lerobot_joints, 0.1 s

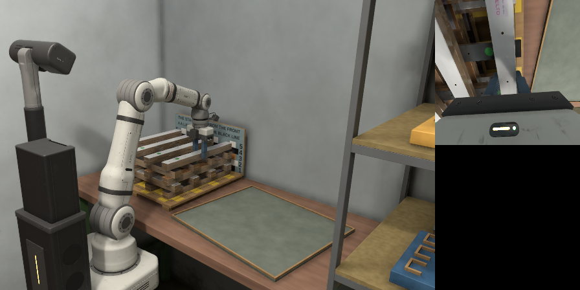R joints -3 13 95 0 73 9, 548 21 165, -1 0 -100, -10 -99 1, 34. Torso joints 313. Base. Camera -692 -918 694, 79 54 -30, 57 -82 2
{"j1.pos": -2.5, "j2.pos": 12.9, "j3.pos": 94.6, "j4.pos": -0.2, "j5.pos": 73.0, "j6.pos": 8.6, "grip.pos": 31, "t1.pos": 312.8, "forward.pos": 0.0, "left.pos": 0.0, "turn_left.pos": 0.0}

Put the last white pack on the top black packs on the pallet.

{"j1.pos": -2.5, "j2.pos": 13.2, "j3.pos": 95.2, "j4.pos": -0.2, "j5.pos": 72.3, "j6.pos": 8.6, "grip.pos": 47, "t1.pos": 312.9, "forward.pos": -0.2, "left.pos": 0.0, "turn_left.pos": 0.0}
